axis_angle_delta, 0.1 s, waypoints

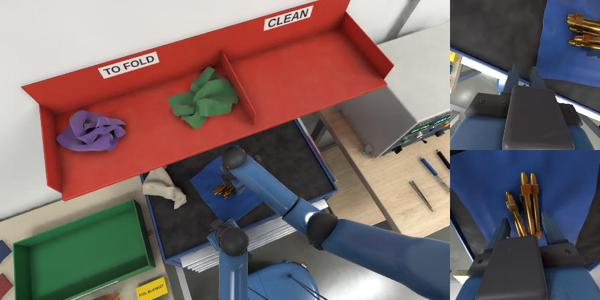R 545 24 29, 0 0 -100, 96 28 0, 66. L 407 137 46, 36 10 -93, 27 -96 0, 26. Base. Camera 238 157 991, 42 -14 -90, -37 -93 -2

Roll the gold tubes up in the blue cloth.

right position: 0.0 0.0 -0.9; rotation: -0.57 -0.72 -0.40 0.1
left position: 0.0 0.0 0.0; rotation: 0.17 0.24 -0.96 0.3
